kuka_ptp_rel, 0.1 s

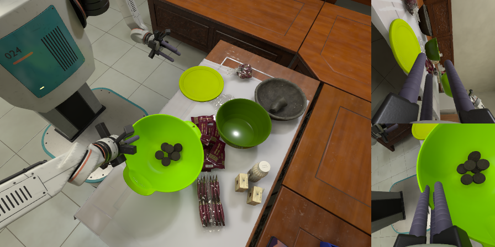R joints 110 52 51 136 -65 -30 -46, 375 -8 198, -9 67 -73, 91 35 22, 14. L joints 83 133 21 117 69 -73 104, 218 478 111, 100 -7 -4, 4 0 100, 47. Torso joints 441. Camera 692 -148 847, -26 39 -88, 84 55 -1

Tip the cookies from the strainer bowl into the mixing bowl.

R: PTP_REL {A1 0.75, A2 -3.99, A3 1.09, A4 -1.10, A5 -0.35, A6 2.32, A7 2.71}
R: GRIP(0.0)
